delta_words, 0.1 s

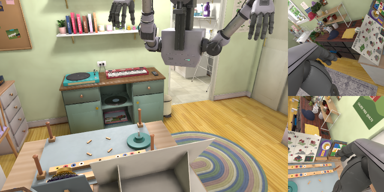R -77 62 914, 0 100 0, -41 0 -91, 96, tips 15 -12 123, 26 105 124, 5 106 125, -16 106 122, -40 102 103. L 444 111 823, 0 100 0, 41 0 91, 96, tips 15 12 123, 26 -105 124, 5 -106 125, -16 -106 122, -40 -102 103. Base. Camera 678, -1 42 91, 100 3 0

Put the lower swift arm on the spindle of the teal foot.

R right 0 tipaway 0 L right 0 tipaway 0 B490445576
